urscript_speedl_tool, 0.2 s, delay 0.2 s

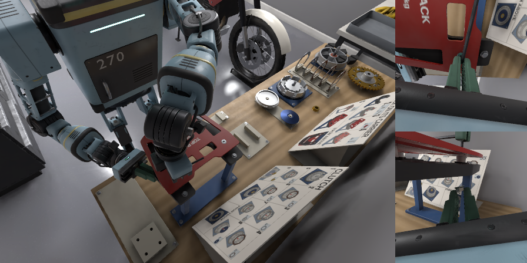R -107 620 254, 88 -17 -45, -48 -30 -83, 11. L -39 517 223, 0 100 -1, 49 -1 -87, 4. Base. Camera 771, 4 82 57, 100 -5 0

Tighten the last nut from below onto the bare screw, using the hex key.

speedl(in_tool([-0.002, -0.002, 0.006, -0.05, 0.07, 0.11]), a=5) # right
rq_move(255) # right
speedl(in_tool([0.000, 0.000, 0.000, 0.00, 0.00, 0.00]), a=5) # left
rq_move(255) # left
set_base([0.000, 0.000, 0.00])
